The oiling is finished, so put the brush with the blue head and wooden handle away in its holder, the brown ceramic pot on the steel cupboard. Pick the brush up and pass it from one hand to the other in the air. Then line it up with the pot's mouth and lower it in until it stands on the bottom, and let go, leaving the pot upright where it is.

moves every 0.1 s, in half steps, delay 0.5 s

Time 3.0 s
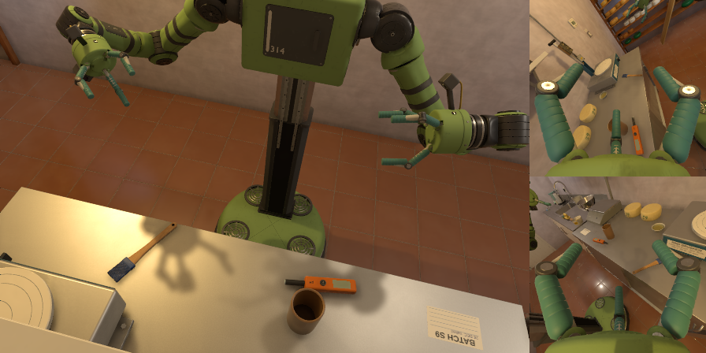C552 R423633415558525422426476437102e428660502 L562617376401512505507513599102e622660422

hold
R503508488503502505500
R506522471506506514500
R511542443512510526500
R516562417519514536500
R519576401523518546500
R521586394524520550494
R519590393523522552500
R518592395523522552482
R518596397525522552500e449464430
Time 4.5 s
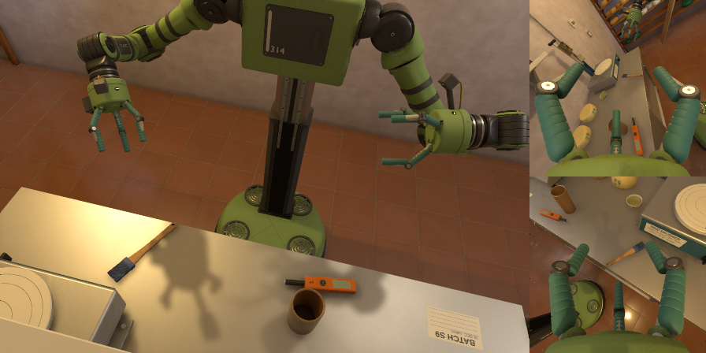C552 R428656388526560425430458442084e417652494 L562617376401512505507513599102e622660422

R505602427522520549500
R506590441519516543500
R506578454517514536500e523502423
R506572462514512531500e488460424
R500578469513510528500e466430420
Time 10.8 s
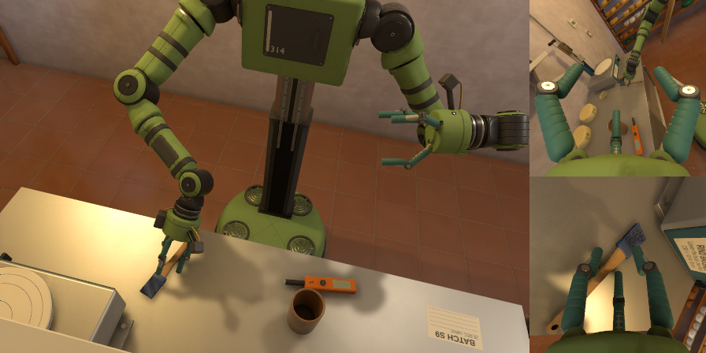C552 R449713348468576443463435434050e427646433 L561617376401512505507513599102e622660422

R500504500500500500467
hold
R500504500500500500500
hold
hold
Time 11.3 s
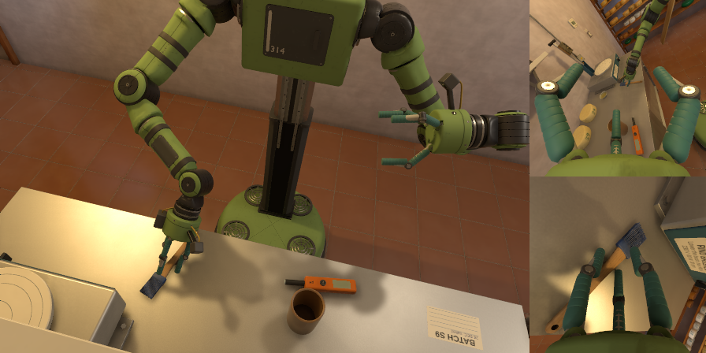C552 R449713348468576443462435434027e427647433 L562617376401512505507513599102e622660422

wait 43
R502500501
R506484502503504497500
R513462499505508491500
R530432496506518477500
R549412495509530465500
R571406492512538456500
R583408492515540452500
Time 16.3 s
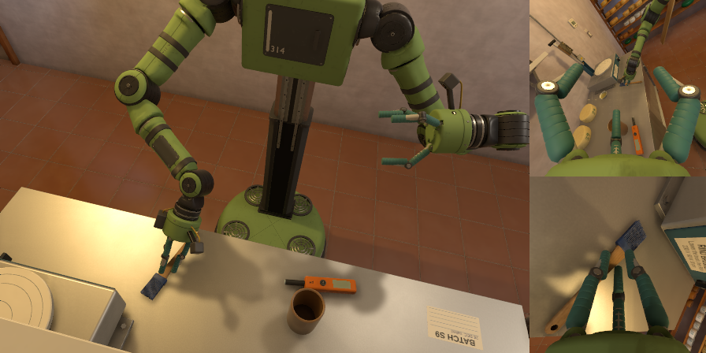C552 R449713349468576443462435434026e427647433 L562617376401512505507513599102e622660422

R589414491516542450500
R594418490516542448500 L499500498501498498497
R596424491516542448500 L488502491498494491500
R596428491516542448500 L474502481495488482492
R596430489516542448500 L456506465491480471500
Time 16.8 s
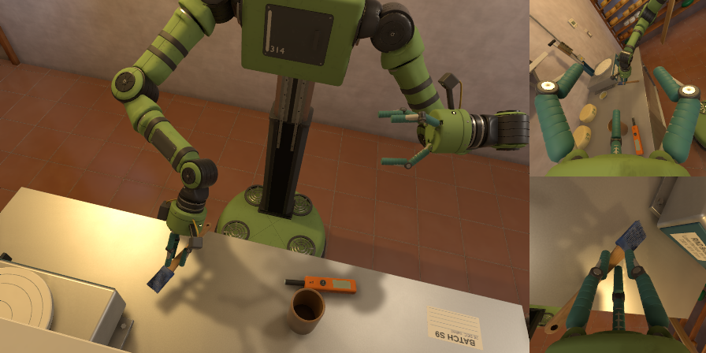C552 R459699348476585454438450440026e429642428 L561617376401512505507513599102e622660422

R596434489516544448500 L438508452488472459494
R594438488516544448500 L430512444486466453500
R594440490516544448500 L427512441485464450494
R590442489516542448500 L430514439485464450500
R588444491516542448500 L430514439485462450494e485426417
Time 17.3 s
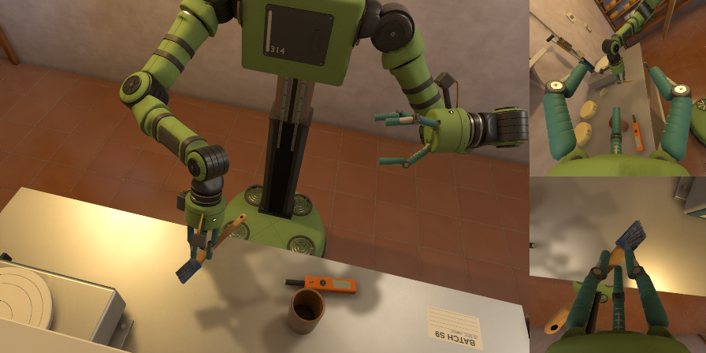C552 R475685346493594466413478456026e435640421 L559618375402517502504514599093e623659421

R584448490516542448500 L432516438485462450500e464430411
R582450489514544448500 L432518436485462450494e441436405
R577454490514544448500 L434520436485462450500e422442406
R573458491514542448500 L436524437485462450496
R563462490515540452500 L442526441484464452500
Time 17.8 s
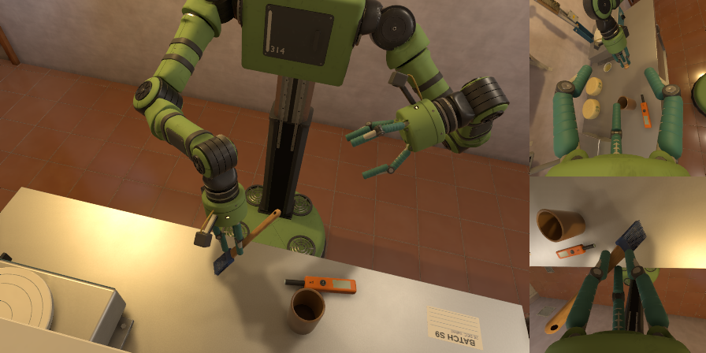C552 R495672344520595476403517486026e446638414 L545620363416549477488524596077e627645408

R552468491514536458500 L450528447485468456500
R539476494509530465500 L458528455490478468500
R526484497507522473500 L468528464493486481500
R515490498505514483500 L479522478
R508494500503508490500
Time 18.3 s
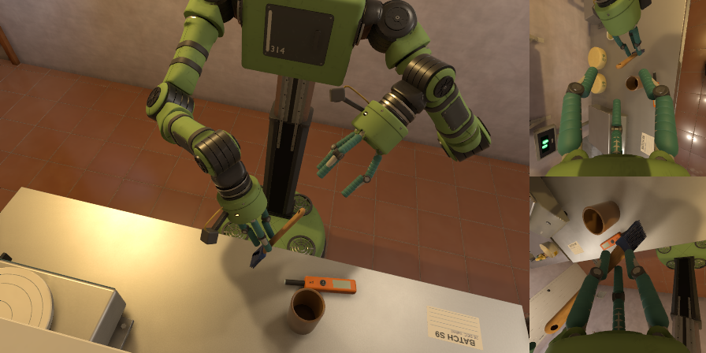C552 R509663342544586476414549516026e453640413 L532625351444569454475539589067e613634391

hold
hold
R500500500
hold
hold
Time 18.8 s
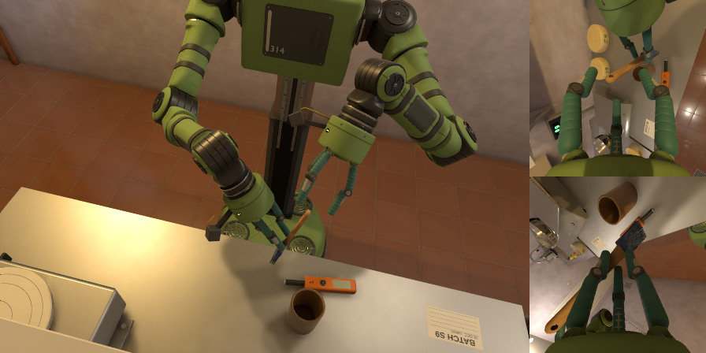C552 R515660341555579473427561531026e454643414 L526629344459573446473547584067e603631385

hold
hold
R500500500
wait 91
L491516487
L482534476
L474546468
L474548466502500501475
L479540471
